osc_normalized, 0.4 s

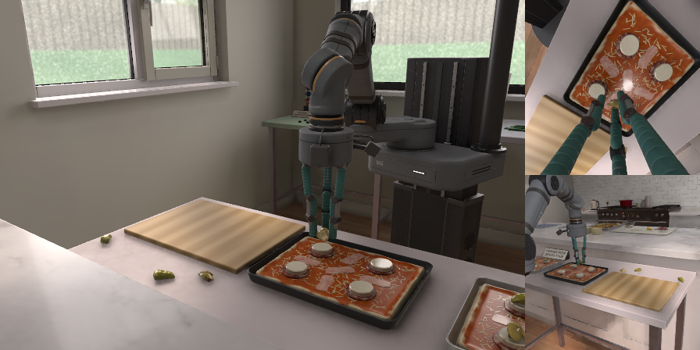R 568 183 88, 0 -1 -100, -13 99 0, 28. Base. Camera 1102 749 421, -54 -79 -28, -82 57 -2

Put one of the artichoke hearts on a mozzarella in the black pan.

[-0.260, 0.317, -0.037, 0.002, 0.002, 0.773, 0.61, 0.000, 0.000, 0.000]
